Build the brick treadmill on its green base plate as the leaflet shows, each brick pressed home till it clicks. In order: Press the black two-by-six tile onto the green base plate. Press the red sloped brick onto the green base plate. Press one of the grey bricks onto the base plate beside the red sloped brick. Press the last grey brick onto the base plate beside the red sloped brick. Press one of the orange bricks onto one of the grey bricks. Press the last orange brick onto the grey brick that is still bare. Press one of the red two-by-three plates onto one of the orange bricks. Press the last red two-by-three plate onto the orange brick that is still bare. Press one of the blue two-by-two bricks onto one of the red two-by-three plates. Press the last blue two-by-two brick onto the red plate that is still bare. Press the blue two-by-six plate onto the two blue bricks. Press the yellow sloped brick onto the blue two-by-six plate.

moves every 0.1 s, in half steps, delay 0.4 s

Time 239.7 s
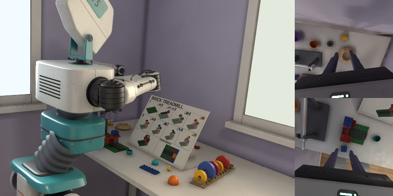C511 R446626628500600500576500435046e508546588 L462618727500600500554500584046e403542682

R500500500
R500504500
R500518500
R500534500
R500544500
R502548499
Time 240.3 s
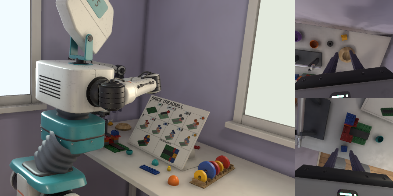C511 R446628627500600500576500435046e508547588 L462618727500600500554500584046e403542682

R500540500
R500528500
R500516500
hold
R500502500
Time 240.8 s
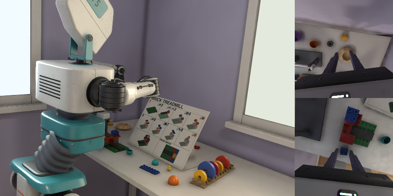C511 R446639627500600500576500435046e507553589 L462618727500600500554500584046e403542682

R500500500500500500460
R500500500500500500460
R500500500500500500460
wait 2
R500500500500500500490
R500500500500500500490
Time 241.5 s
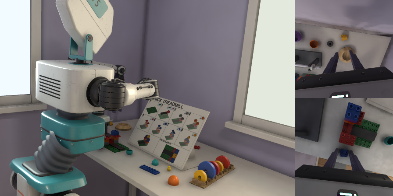C511 R446642627500600500576500435046e507554589 L462618727500600500554500584046e403542682

R500500500500500500490
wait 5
R500474500
R502446506500504500500
R518426524500512500500
R533418546498518501500
R540436555498518501500
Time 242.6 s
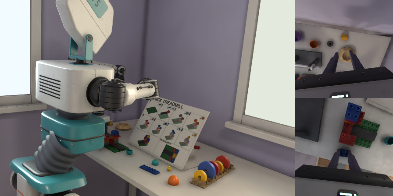C511 R446641627500600500576500435031e507554589 L462618727500600500554500584046e403542682

R538466552500514500500
R522504533502508499500
R507526512
R500524500
hold
